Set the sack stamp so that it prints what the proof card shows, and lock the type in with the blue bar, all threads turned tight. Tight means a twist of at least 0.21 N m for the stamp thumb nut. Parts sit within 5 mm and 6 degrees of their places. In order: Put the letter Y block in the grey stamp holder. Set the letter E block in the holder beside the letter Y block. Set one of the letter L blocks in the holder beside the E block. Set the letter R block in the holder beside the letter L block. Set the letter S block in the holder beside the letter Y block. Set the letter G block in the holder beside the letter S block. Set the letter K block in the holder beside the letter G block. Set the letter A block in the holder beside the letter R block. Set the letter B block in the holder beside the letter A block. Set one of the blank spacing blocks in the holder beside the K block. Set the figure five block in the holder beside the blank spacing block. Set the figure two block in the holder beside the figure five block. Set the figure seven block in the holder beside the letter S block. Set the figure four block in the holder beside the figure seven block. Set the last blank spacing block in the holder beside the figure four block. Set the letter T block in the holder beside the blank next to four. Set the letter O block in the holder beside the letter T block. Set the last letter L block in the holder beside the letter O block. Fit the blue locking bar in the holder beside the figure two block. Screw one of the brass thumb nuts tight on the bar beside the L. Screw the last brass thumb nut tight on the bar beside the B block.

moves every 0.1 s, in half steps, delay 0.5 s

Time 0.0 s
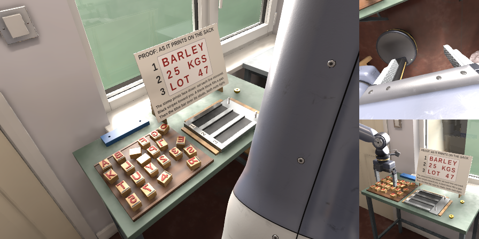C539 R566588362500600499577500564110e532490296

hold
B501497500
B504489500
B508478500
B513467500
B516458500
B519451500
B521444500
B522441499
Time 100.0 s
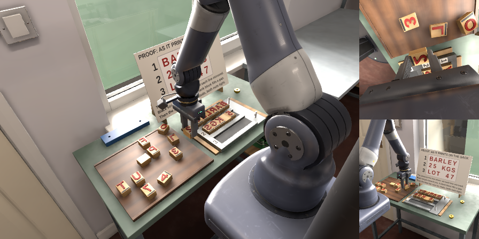C539 R502636403500600499438501578039e521500374

R594514580503498499500
R592518576
R572518559501498498500
R548514540
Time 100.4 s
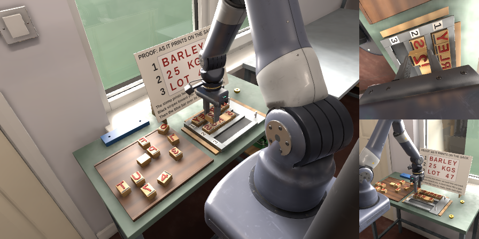C539 R523636421500600499437501578039e534502384

R523506521
R509502505
hold
hold
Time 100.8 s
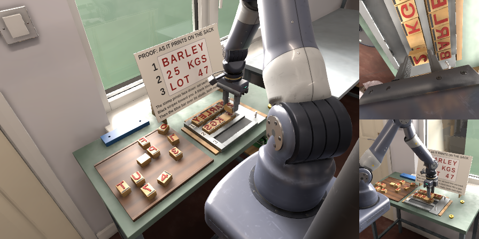C539 R542639437500600499436500577039e546507393

hold
hold
R498498499
R497498498
hold
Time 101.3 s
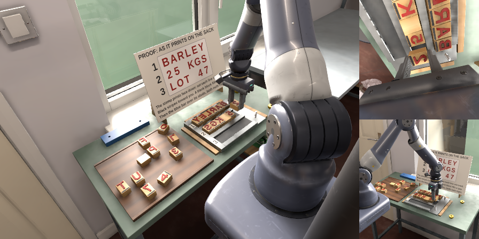C539 R547641441500600500436501577039e550510396

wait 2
R501518498
R501534498
R500536500
R500524500502500501500
R498518499
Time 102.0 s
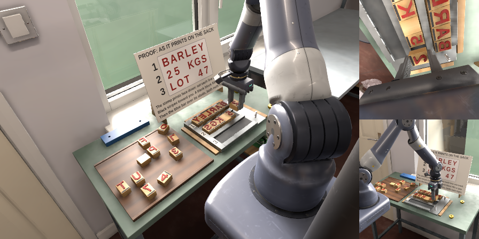C539 R547641441500600500436501577039e549510396

R497510498
R495504497
R497502498500500500510
hold
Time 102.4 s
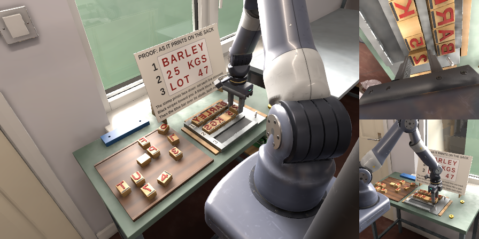C539 R547646441500600499436501577039e549514400

hold
hold
hold
hold
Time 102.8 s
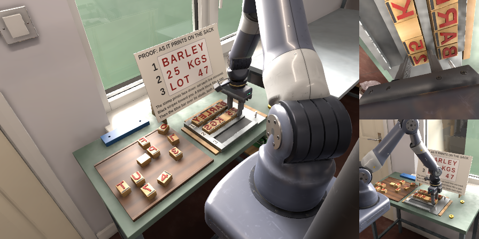C539 R546649441500600500436500577039e549515401

R501472498
R496450495
R479454476
R459470455
R441478432
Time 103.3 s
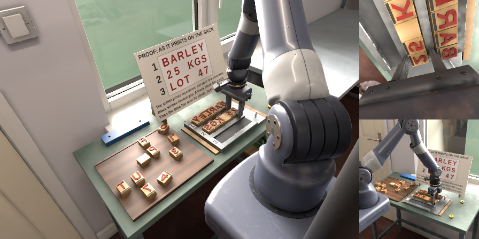C539 R546649441500600500436500577049e549516401

R425484415
R418490407
R417492409
R417496409
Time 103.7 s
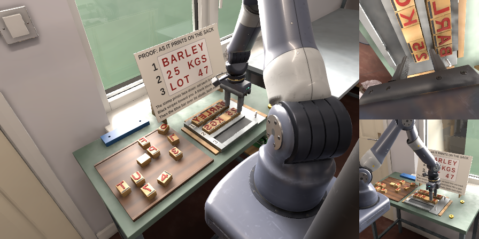C539 R543641438500600500436500577049e548510396

R417498409
R417500406
R417500409
R416500407499498502500
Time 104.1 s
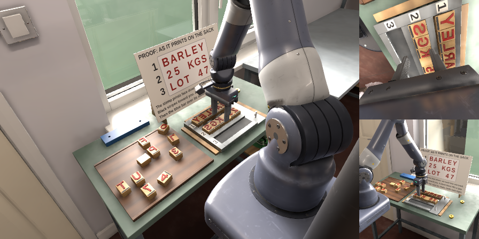C539 R527638420501600500436500577049e538503387

R416500407
R417500406
R416500407
R417506409
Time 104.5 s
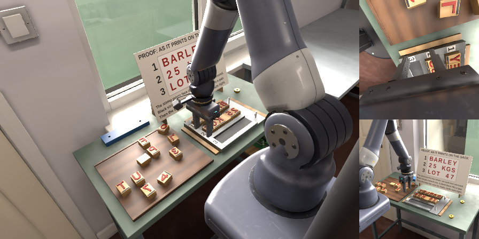C539 R509638400501600500436500577049e526500377

R417512409
R419518410
R423524414
R441520435
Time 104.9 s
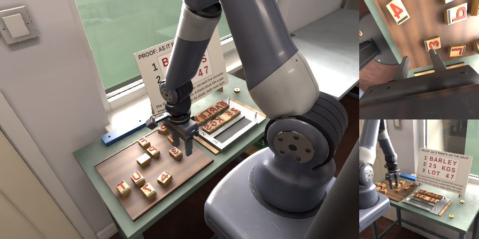C539 R491638380501600501435500576049e514499365

R459514455
R478506478
R492502493
hold
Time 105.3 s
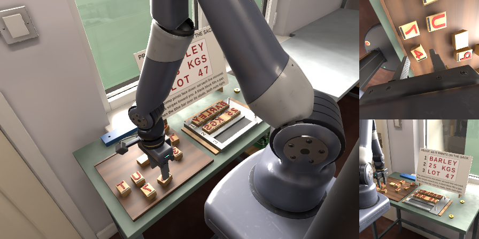C539 R474641361501600501435500576049e502502352

hold
hold
hold
R503500502
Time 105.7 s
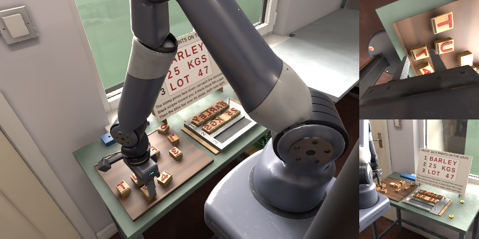C539 R466644352501600501435500576049e495505345

R505500503
hold
R502498501
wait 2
R501512503
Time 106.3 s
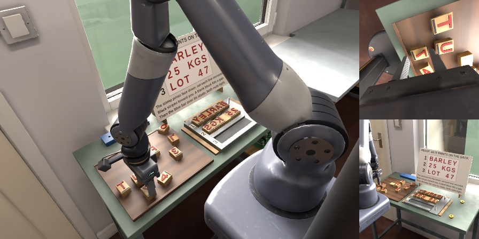C539 R467644353500600500435500576049e495505346

R501526503500498500500
R502528501
R502524501
R502514501499500502500
R502506501
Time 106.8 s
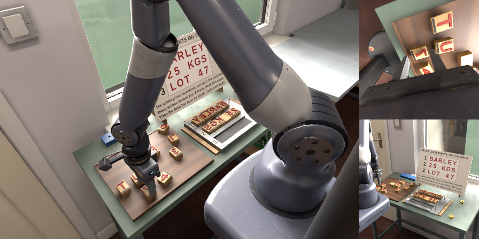C539 R467644353500600500435500576049e495505346

hold
hold
R500498500500500500480
hold
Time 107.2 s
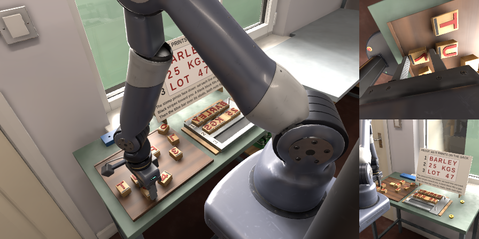C539 R467650353501600500434500575049e490510347

hold
hold
hold
hold
R503470499
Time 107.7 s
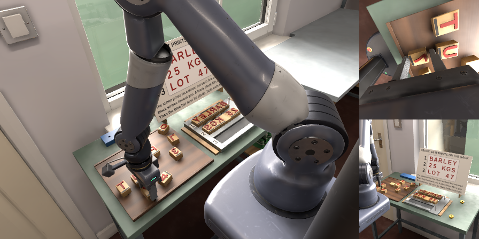C539 R466650353500600500434500576044e490510348

R505442503
R523440516
R544452536
R568468557
R588480576
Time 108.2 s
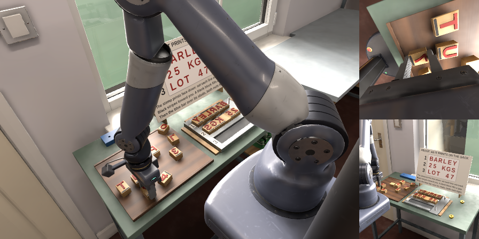C539 R466650353500600500434500576039e490510347

R597490584
R598496582501502498500
R600498583
R600500583
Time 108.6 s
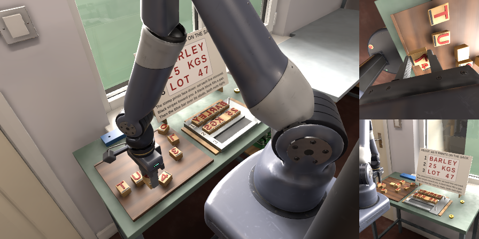C539 R473638358500600500434500575039e504500350

R598502582
R599506585
R599512585
R594518580
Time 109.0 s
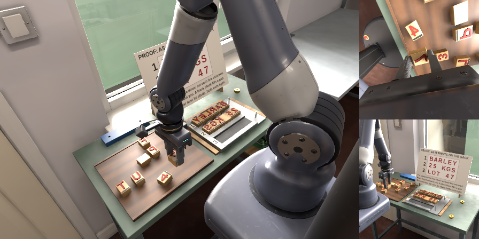C539 R490636373500600499435501576039e513497359

R573518560
R551516540
R526510523503502499500
hold
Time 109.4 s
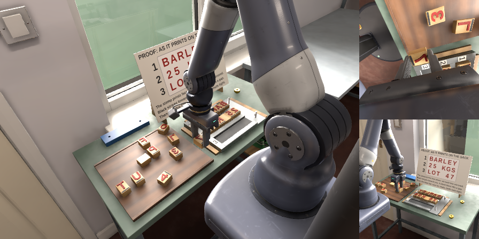C539 R511636391499600499435501576039e525497371

R502500501501500498500
hold
hold
hold
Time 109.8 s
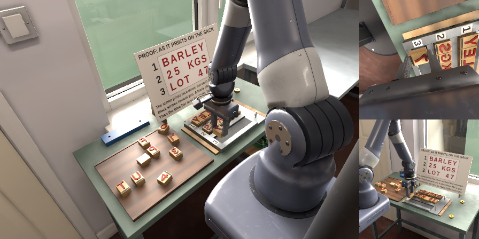C539 R527640404500600499435501576039e535500382

hold
R498500499
hold
hold
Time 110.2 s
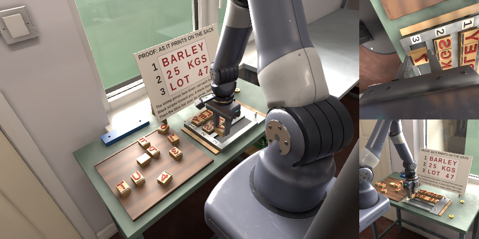C539 R528641405500600500436500576039e536501383

hold
R498516499
R498534499
R501536498500502500500
R501526498
R498516499
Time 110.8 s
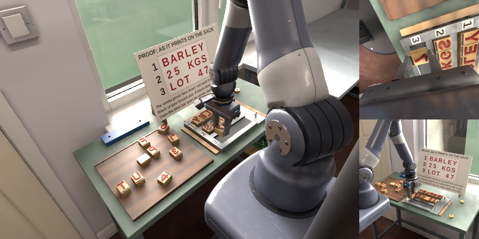C539 R527641405500600500436500576039e535501383

R498510499
R499504497
R499502497500500500510
hold
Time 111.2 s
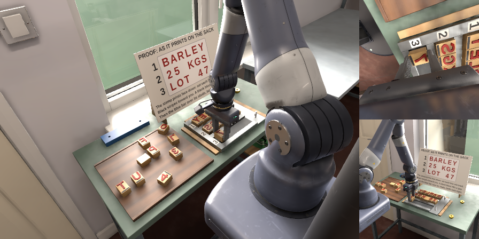C539 R527647405500600500436500577039e533506389

hold
hold
hold
hold
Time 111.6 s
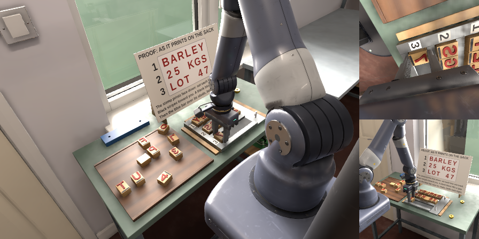C539 R527649405500600500436500577039e532507390

R500474500
R496450495501502503500
R477450479501518503500
R455466462500536500500
R432478443500552500500
R416484431500564500500
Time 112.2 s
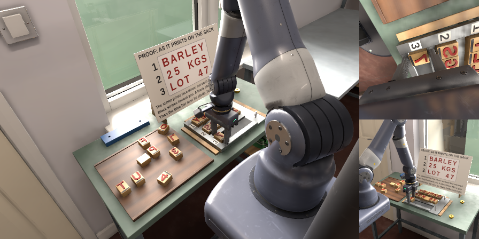C539 R527649405500600500436501577049e532507390

R408492424499572502500
R409498422499572502500
R407500421499574502500
R406504420499574502500
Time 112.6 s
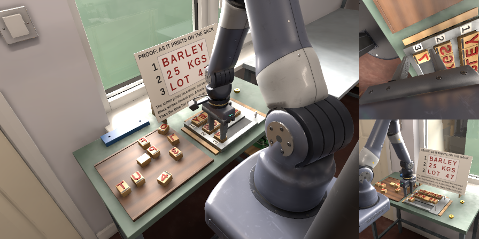C539 R522640400500600500447500585049e531500380

R408516424498572503500
R418526430496566502500
R433526444497552501500
R455520462499534502500
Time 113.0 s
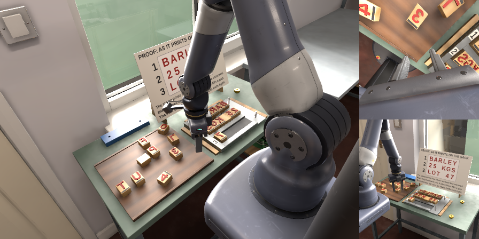C539 R501638383501600501502499600049e516498365

R480512483499518502500
hold
R502500501499500502500
hold
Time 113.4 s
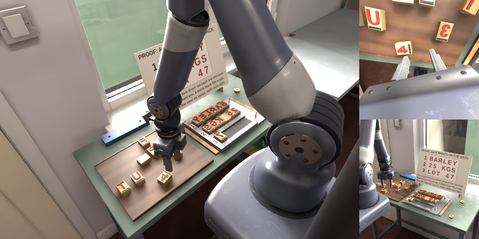C539 R484641369500600501546499589049e505501357

hold
hold
hold
hold
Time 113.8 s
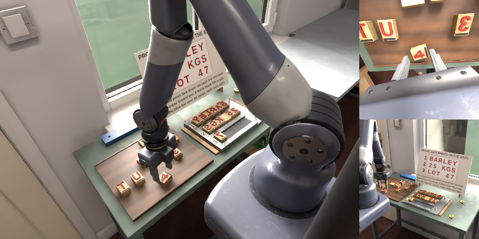C539 R478644364501600500560499580049e500504354

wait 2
R504512500
R504526500
R503528502
R502524501
R503514499
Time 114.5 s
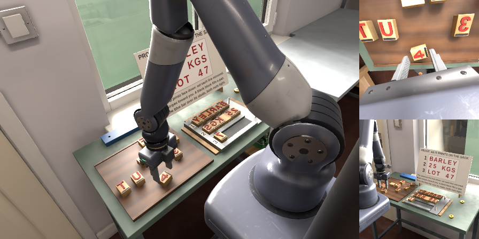C539 R478644364500600500560500580049e500504355

R503506499
hold
hold
R500498500498500499480
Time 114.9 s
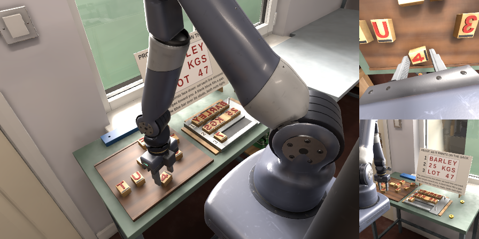C539 R478649364500600500560500580049e496507356

hold
R502500501500500500500
hold
hold
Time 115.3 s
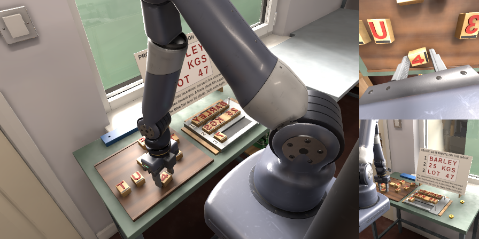C539 R478650364500600500560500580049e495509357

hold
hold
hold
hold
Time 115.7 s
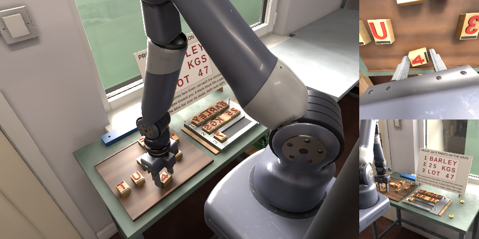C539 R478650364500600500560500580045e495509357

hold
R503468499
R506440501500502500500
R521436515500518500500
R541452534500536500500
R561468553500558500500
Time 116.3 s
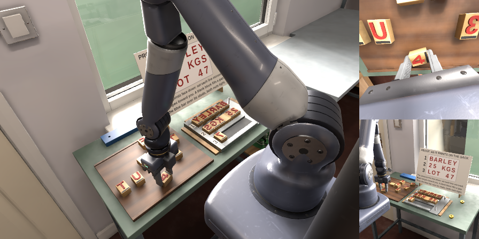C539 R478650364500600500560500580039e495509357

R579482566500572500500
R586490570500580500500
R588496571500580500500
R590498572501580498500
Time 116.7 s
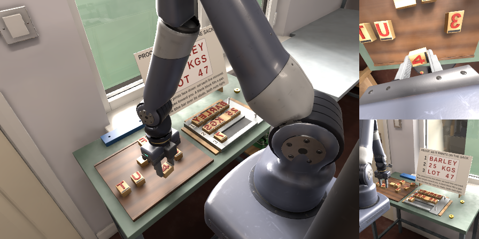C539 R481640366500600500567500574039e503501355

R589500574501582498500
R590502572501582498500
R590506572501582498500
R586512570501580498500
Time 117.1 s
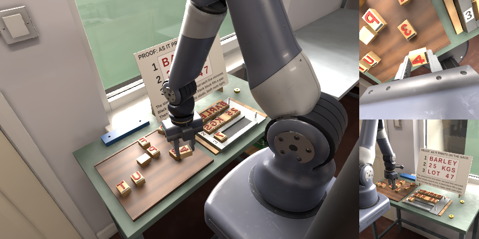C539 R497636380499600499596501529039e516497362

R584518569501578498500
R568518557501562498500
R546516539501542498500
R524510519501522498500
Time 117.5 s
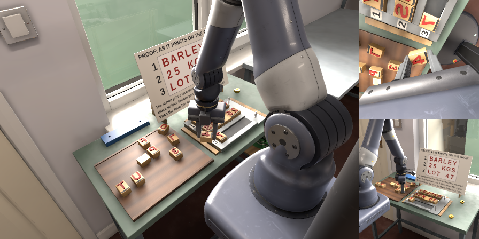C539 R516636395499600499595500470039e528497372

hold
hold
R500500500
hold
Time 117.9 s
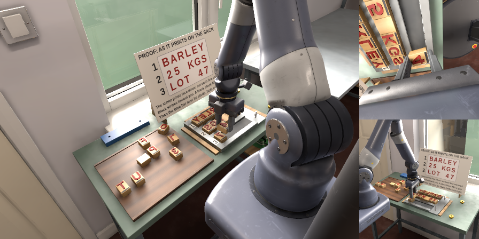C539 R532640409500600499566500425039e539501384

hold
R500518500
R500534500
R500536500502500501500
R500526500
R499516497
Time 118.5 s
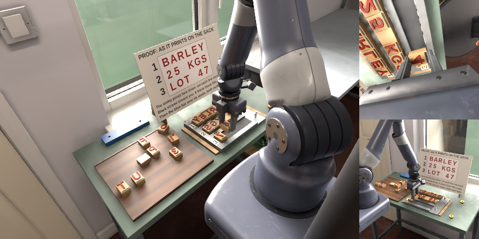C539 R533641410500600500564500423039e540501385

R497510498
R496506495
R497502498500500500510
hold
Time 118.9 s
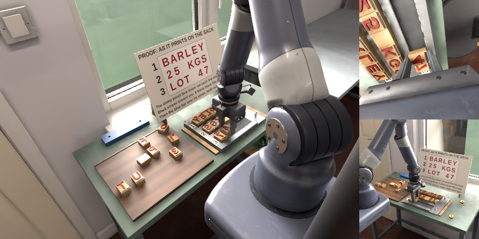C539 R533646410500600500564500423039e539505390

hold
hold
hold
hold
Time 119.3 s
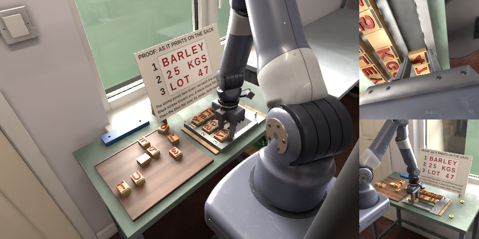C539 R533649410500600500564500423039e538508392

R501474498
R496452495
R472452488
R444466481498498499490
R414478472
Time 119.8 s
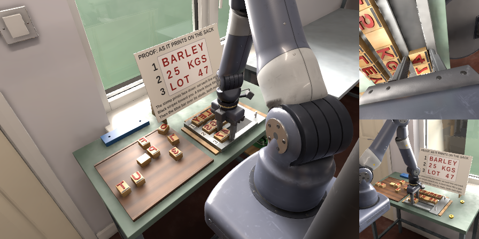C539 R532649410500600500564500423049e537508392

R395484465499498502500
R386490460499496502500
R385496459
R385500459499498502500
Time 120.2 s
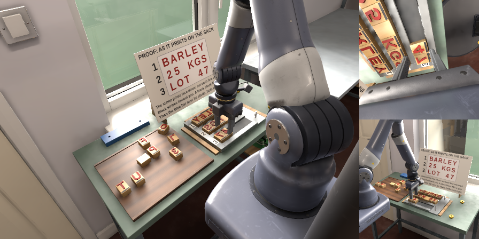C539 R528641408500600500564500423049e537502385

R384500461499498502500
R382502460501496503500
R385506459
R390516462499498502500
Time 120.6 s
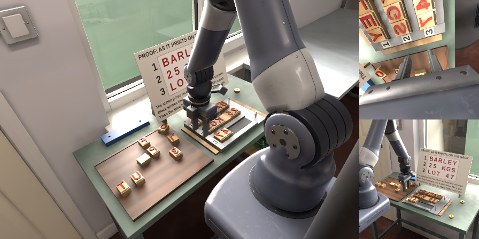C539 R506638400501600500566499425039e525500376

R393524464499498502500
R417524471499498502500
R449518481499498502500
R475512492
